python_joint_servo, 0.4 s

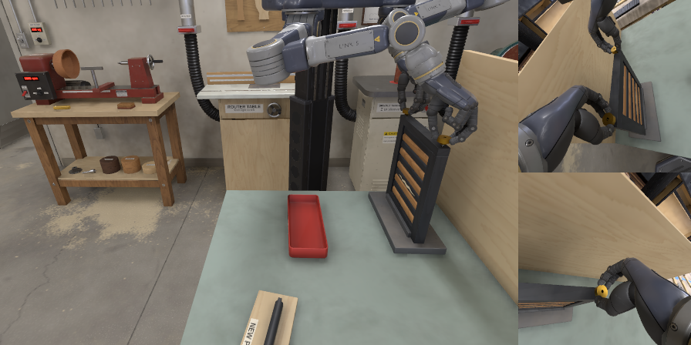R joints 47 82 -78 87 77 -64 7, 579 -175 319, 0 0 -100, 85 52 0, 18, tips 16 29 124, 24 61 125, 6 63 126, -9 41 57, -21 41 52. L joints 3 108 -100 109 67 -84 107, 394 -56 317, 0 0 -100, -100 6 0, 19, tips 14 -27 124, 24 -61 125, 7 -60 125, -9 -40 58, -21 -41 53. Torso joints 692. Base. Camera 944 -838 578, -78 42 -47, 48 87 -3
right.servo_j([0.827, 1.428, -1.364, 1.516, 1.338, -1.123, 0.122])
right.gripper.move(0.018)
right.move_thumb(0.016, 0.029, 0.124)
right.move_index(0.024, 0.061, 0.125)
right.move_middle(0.006, 0.063, 0.126)
right.move_ring(-0.009, 0.041, 0.057)
right.move_little(-0.021, 0.041, 0.052)
left.servo_j([0.045, 1.879, -1.746, 1.908, 1.173, -1.470, 1.867])
left.gripper.move(0.019)
left.move_thumb(0.014, -0.027, 0.124)
left.move_index(0.024, -0.061, 0.125)
left.move_middle(0.007, -0.060, 0.125)
left.move_ring(-0.009, -0.040, 0.058)
left.move_little(-0.021, -0.041, 0.053)
torso.move(0.692)
base.move(0.000, 0.000, 0.000)

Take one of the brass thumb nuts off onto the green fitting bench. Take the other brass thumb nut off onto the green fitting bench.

right.servo_j([0.742, 1.397, -1.261, 1.233, 1.705, -1.293, -0.701])
right.gripper.move(0.004)
right.move_thumb(0.015, 0.049, 0.118)
right.move_index(0.023, 0.053, 0.122)
right.move_middle(0.006, 0.051, 0.121)
right.move_ring(-0.010, 0.042, 0.056)
right.move_little(-0.021, 0.041, 0.051)
left.servo_j([-0.170, 1.870, -1.798, 1.676, 1.384, -1.763, 2.306])
left.gripper.move(0.004)
left.move_thumb(0.018, -0.047, 0.118)
left.move_index(0.023, -0.052, 0.122)
left.move_middle(0.006, -0.049, 0.120)
left.move_ring(-0.010, -0.042, 0.057)
left.move_little(-0.021, -0.042, 0.051)
